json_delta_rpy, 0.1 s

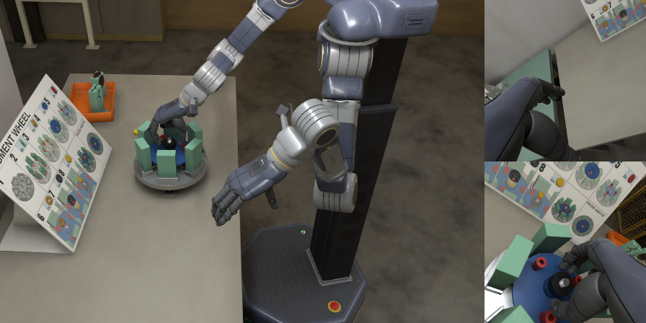R 456 -20 125, 0 1 -100, 94 -33 0, 45, tips 14 17 124, 24 77 126, 7 77 125, -10 40 64, -21 40 58. L 341 420 274, 0 0 -100, -100 0 0, 96, tips 15 12 123, 21 -106 124, 4 -106 125, -13 -107 122, -28 -104 102. Base. Camera 527 1099 987, -19 -74 -64, -98 22 4

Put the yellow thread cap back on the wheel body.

{"right": {"position": {"x": 0.1, "y": -0.1, "z": 5.4}, "grip": 0.47}}
